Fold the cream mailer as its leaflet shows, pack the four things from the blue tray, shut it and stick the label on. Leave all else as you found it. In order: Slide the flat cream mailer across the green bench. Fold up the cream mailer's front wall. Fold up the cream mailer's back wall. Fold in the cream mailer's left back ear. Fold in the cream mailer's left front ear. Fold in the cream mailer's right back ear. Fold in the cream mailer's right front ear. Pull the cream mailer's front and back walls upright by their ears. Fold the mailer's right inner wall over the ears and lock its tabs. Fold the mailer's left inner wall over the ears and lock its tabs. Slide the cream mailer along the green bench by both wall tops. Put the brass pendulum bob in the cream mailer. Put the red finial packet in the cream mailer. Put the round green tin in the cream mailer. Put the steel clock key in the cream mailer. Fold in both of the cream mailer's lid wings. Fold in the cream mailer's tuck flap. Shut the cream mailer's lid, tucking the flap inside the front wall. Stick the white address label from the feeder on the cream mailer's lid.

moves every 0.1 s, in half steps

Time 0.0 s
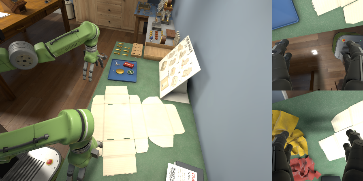C544 R471645298500600500530500595126t518426647i518574647m482574647r482426647e398604288 L451645430500600500470500405126t518574647i518426647m482426647r482574647e387599390

R496498499 L498498500
B500503502
B499512507
R498498500 B498523514
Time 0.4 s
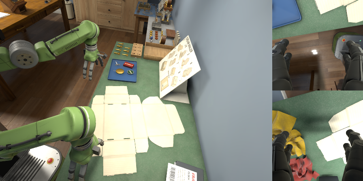C544 R472645302500600501529500596126t518426647i518574647m482574647r482426647e398604291 L450644434500600501471501404126t518574647i518426647m482426647r482574647e387599392

B497534520
L498504510 B496543525
L499504508 B495549528
B494552530
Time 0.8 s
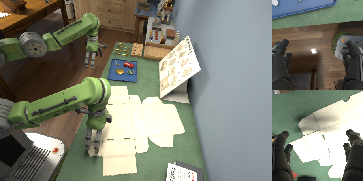C544 R478645334500600500521500598126t518426647i518574647m482574647r482426647e405604313 L446645463500600500479500402126t518574647i518426647m482426647r482574647e386599414

B494552531
B495549530
B495544526
B496536521
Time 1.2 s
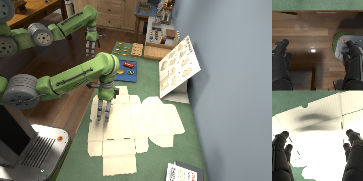C544 R481645367500600499513501599126t518426647i518574647m482574647r482426647e410604341 L438645493500600500487500401126t518574647i518426647m482426647r482574647e382599439

B497527516
B499516510
hold
hold
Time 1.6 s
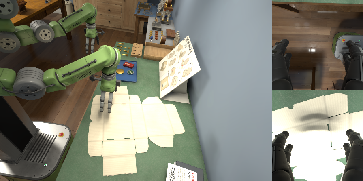C544 R481645376500600500511501599126t518426647i518574647m482574647r482426647e411604351 L435645502500600500489500401126t518574647i518426647m482426647r482574647e380599449

hold
hold
hold
hold
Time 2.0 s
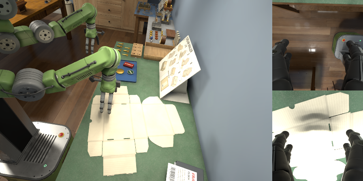C544 R481645376500600500511500599126t518426647i518574647m482574647r482426647e411604351 L435645501500600500489500401126t518574647i518426647m482426647r482574647e381599449

hold
hold
hold
R496494497 L498494498
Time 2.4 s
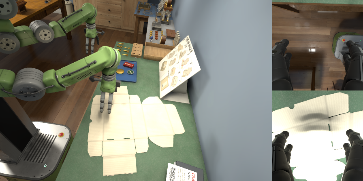C544 R481645376500600500511500599126t518426647i518574647m482574647r482426647e411604351 L435645501500600500489500401126t518574647i518426647m482426647r482574647e381599449

R496482499e502484502 L498484500e502486502
R498468500e502468500 L496470499e502470502
R498460500e502460500 L496460499e502462500
R496466497e502464500 L496464497e502466500
